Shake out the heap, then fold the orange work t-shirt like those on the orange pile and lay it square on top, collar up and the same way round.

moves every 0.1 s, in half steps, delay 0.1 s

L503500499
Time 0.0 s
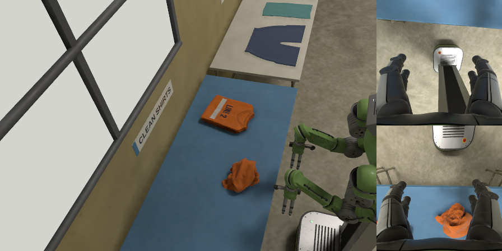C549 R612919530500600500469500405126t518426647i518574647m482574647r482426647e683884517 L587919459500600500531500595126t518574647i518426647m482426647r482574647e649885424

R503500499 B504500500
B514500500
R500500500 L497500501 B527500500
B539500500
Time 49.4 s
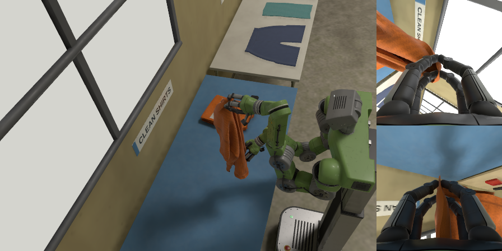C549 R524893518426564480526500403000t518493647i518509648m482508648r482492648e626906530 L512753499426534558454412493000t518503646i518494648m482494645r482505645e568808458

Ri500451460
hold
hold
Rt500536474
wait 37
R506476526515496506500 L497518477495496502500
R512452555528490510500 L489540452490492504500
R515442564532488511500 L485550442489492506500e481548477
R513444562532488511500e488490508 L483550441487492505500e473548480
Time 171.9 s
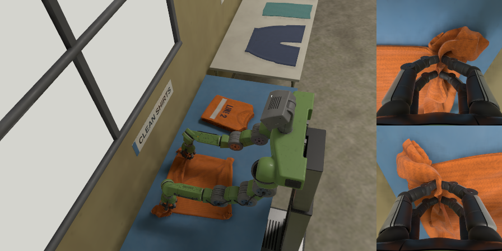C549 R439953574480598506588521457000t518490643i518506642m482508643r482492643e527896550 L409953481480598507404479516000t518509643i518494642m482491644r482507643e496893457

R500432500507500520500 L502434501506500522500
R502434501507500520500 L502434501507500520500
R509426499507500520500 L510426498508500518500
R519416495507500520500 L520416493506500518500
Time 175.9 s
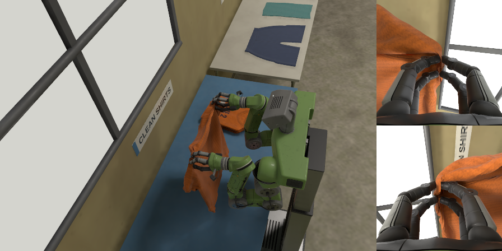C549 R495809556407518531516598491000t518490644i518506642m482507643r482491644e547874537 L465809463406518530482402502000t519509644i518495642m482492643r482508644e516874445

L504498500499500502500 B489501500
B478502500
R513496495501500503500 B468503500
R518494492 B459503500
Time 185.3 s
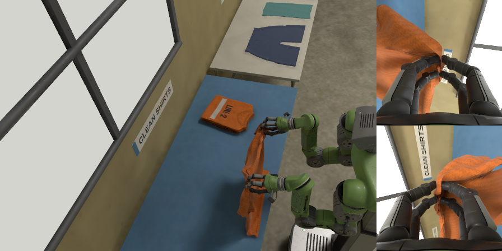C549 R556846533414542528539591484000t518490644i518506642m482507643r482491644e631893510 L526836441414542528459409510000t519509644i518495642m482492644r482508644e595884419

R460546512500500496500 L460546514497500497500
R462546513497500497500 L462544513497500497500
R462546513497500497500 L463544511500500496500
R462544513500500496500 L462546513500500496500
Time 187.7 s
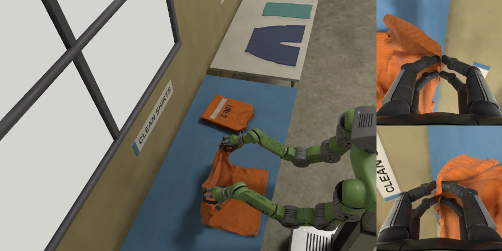C549 R500907552427564524560577477000t518490644i518506642m482507643r482491644e613898516 L470897459427564524438424517000t519509644i518495642m482492644r482508644e580894424

R477524508500500496500 L477524508500500496500
R482520506500500496500 L481520505
R483518504 L483518504499500497500
R490510502 L492510503499500497500
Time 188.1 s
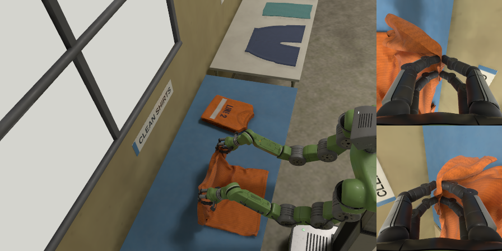C549 R494912553429567523562575476000t518490643i518506642m482507643r482491644e609895517 L464902461429567523436425517000t519509644i518495642m482492644r482508644e576892425

hold
R503496499500500500500
hold
L503498499
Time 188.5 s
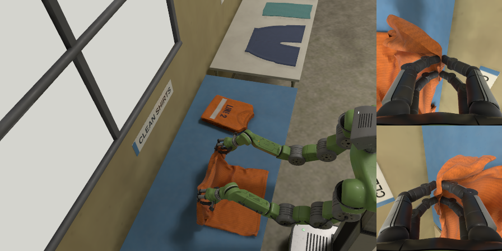C549 R494913553429567523562574476000t518490643i518506642m482507643r482491644e609895518 L464903461429567523435426517000t519509644i518495642m482492644r482508644e576892425

hold
R502498501
hold
hold
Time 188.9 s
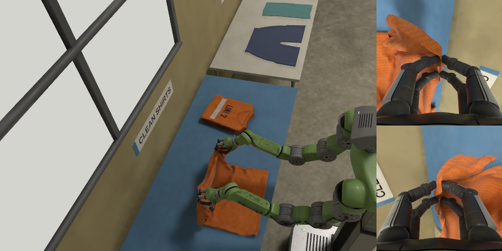C549 R494913553429567523562574476000t518490643i518506642m482507643r482491644e609895518 L464903461430567523435426517000t519509644i518495642m482492644r482508644e576892425

R505498498 L505496498
R507498499 L507496499 B502500500
R508498497 L508498497 B503500500
R508498497 L508500497 B504500500
R510500498 L508500497 B504500500
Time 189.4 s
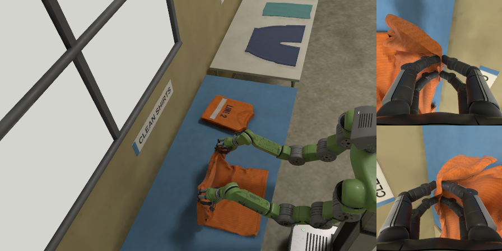C549 R494913553429567523562574476000t518490643i518506642m482507643r482491644e609896518 L464903461429567523435426517000t519509644i518495642m482492644r482508644e576892425

R512498496 L512496496 B505500500
R515498495 L515496495 B506500500
R518498494 L518498494 B507500500
R518500494 L518498494 B508500500
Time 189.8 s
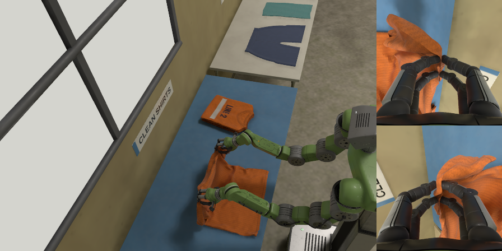C549 R494913553429567523562574476000t518490643i518506642m482507643r482491644e608897518 L464903461429567523435426517000t519509644i518495642m482492644r482508644e575894426

R518498494 L518498494 B509500500
R518498494 L518500494 B510500500
R520500493 L520500493 B510500500
R523498492 L523498492 B511500500
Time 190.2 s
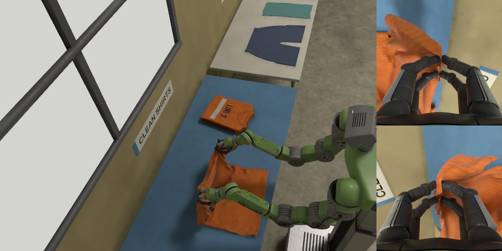C549 R494913553429567523562574476000t518490643i518506642m482507643r482491644e607899518 L464903461429567523435426517000t519509644i518495642m482492644r482508644e574896426

R525498491 L525496491 B511500500
R527496492 L527498492 B512500500
R527498492 L527498492 B513500500
R527500492 L527498492 B514500500
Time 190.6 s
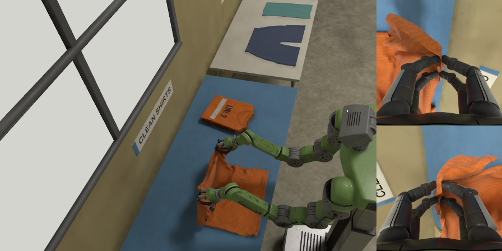C549 R494912553429567523562575476000t518490643i518506642m482507643r482491644e607902518 L464903461429567523435426517000t519509644i518495642m482492644r482508644e573898426

R527500492 L527500492 B514500500
R527500492 L528500490 B515500500
R530498491 L531498489 B515500500
R532498490 L532498490 B515500500
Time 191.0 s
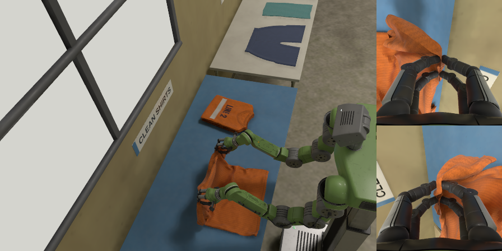C549 R494913553429567523562574476000t518490643i518506642m482507643r482491644e605904519 L464903461429567523435426517000t519509644i518495642m482492644r482508644e571901427

R533498488 L532498490 B516500500
R535498489 L534498490 B517500500
R532500490 L532500490 B517500500
R532500491 L532500490 B517500499
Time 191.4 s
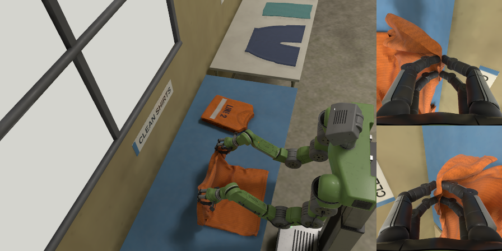C549 R494913553429567523562575476000t518490643i518506642m482507643r482491644e604907519 L464902461429567523435426517000t519509644i518495642m482492644r482508644e570903427

R532498490 L533498488 B517500499
R535498489 L535498489 B517500500
R535498489 L535500489 B517500501
R537498489 L535498489 B518500500
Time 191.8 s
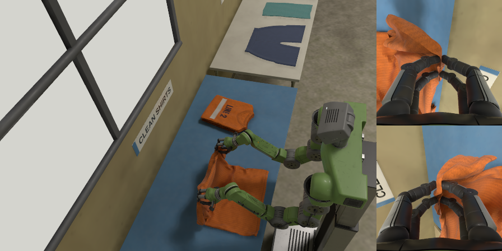C549 R494913553429567523562574476000t518490643i518506642m482507643r482491644e603909520 L464903461429567523435426517000t519509644i518495642m482492644r482508644e569906428

R535498489 L535498489 B517500500
R532500490 L535498489 B517500500
R535500489 L535500489 B517500500
R535498489 L535498489 B518500500
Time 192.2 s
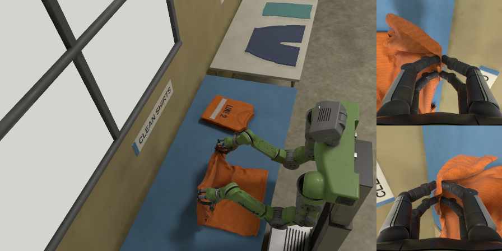C549 R494913553429567524562575476000t518490643i518506642m482507643r482491644e603911520 L464903461429567523435426517000t519509644i518495642m482492644r482508644e567907429

R535498489 L533498488 B518500500
R532500490 L532498490 B517500500
R532500490 L532500490 B516500500
R532498490 L533500488 B516500500
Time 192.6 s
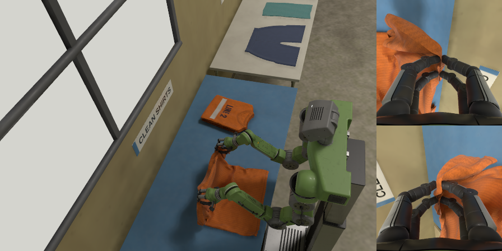C549 R494913553429567523562574476000t518490643i518506642m482507643r482491644e602912521 L464903461429567523435426517000t519509644i518495642m482492644r482508644e566909429

R533498488 L533498488 B516500500
R532500490 L532498490 B516500500
R530500491 L530500491 B516500500
R530498491 L530500491 B515500499
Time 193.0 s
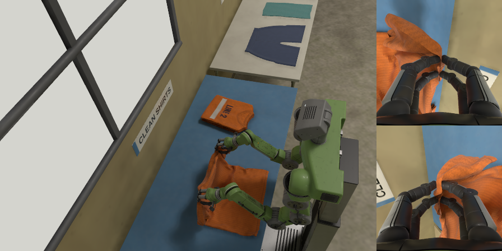C549 R494913553429567523562575476000t518490643i518506642m482507643r482491644e601912521 L464903461429567523435426517000t519509644i518495642m482492644r482508644e565910429

R528498490 L527498492 B514500499
R527498492 L527498492 B514500500
R527498492 L528498490 B513500501
R525500491 L525498491 B512500500
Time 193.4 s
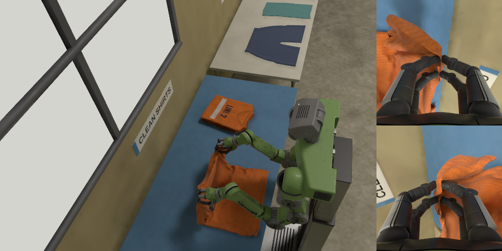C549 R494913554429567524562575476000t518490643i518506642m482507643r482491644e601913522 L464903462429567523435426517000t519509644i518495642m482492644r482508644e565910430

R524500490 L525500493 B512500500
R523498492 L523498492 B512500500
R520498493 L520500493 B510500500
R520500493 L520498493 B509500500
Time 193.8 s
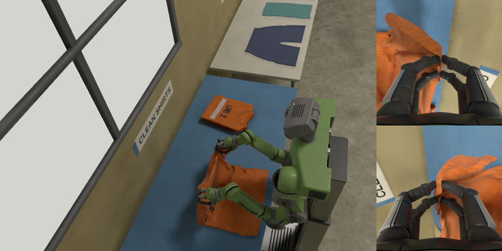C549 R494913553429567524562574476000t518490643i518506642m482507643r482491644e601913522 L464902461429567523435426517000t519509644i518495642m482492644r482508644e564911430

R520500493 L520500493 B509500500
R519498495 L518498494 B509500500
R515498495 L515500495 B507500500
R512500496 L513500495 B506500500
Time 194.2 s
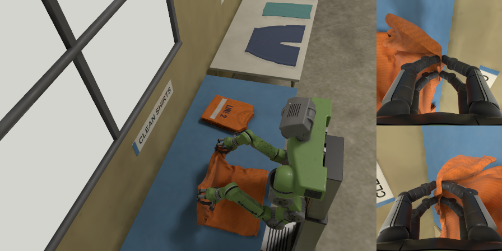C549 R494913554429567524562574476000t518490643i518506642m482507643r482491644e601913522 L464903462429567523435426518000t519509644i518495642m482492644r482508644e564911430

R512498496 L513498495 B506500500
R512498496 L512496496 B505500500
R510498498 L510498498 B504500500
R508498497
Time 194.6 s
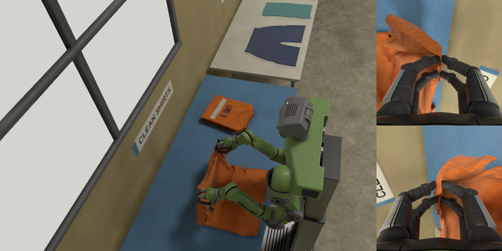C549 R494913554429567523562574476000t518490643i518506642m482507643r482491644e601912522 L464903462429567523435426518000t519509644i518495642m482492644r482508644e564911430

L507498499 B502500500
R505500498
hold
hold
